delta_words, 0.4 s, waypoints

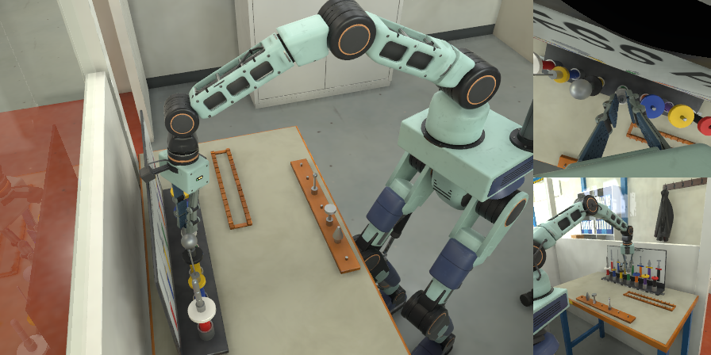R -215 811 755, -10 99 -9, -75 -2 67, 19. Base. Camera 946, -3 67 74, 100 4 0

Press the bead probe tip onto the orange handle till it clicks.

R right 2 up 2 away 2 tipaway 0 open 10 B500500500
